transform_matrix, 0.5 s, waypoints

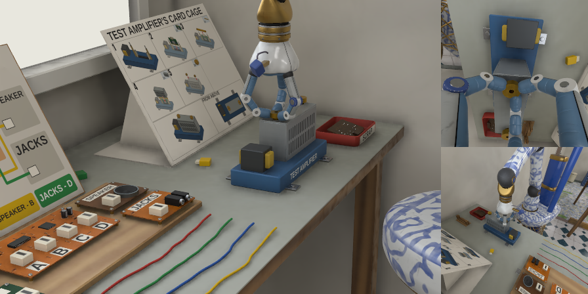R 455 128 111, 0 -1 -100, 99 -11 0, 17, tips 0 -21 132, 12 7 131, -11 9 131. Camera -462 1105 503, 70 -64 -32, -68 -73 -2
matrix: 0.109 0.994 -0.001 0.455 0.994 -0.109 -0.007 0.128 -0.007 0.000 -1.000 0.111; gripper: 0.017; thumb: 0.000 -0.021 0.132; index: 0.012 0.007 0.131; middle: -0.011 0.009 0.131

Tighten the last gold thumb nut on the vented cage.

matrix: 0.694 0.720 0.006 0.454 0.720 -0.694 -0.007 0.124 0.000 0.009 -1.000 0.111; gripper: 0.002; thumb: 0.000 -0.010 0.125; index: -0.002 -0.001 0.121; middle: 0.000 -0.004 0.122
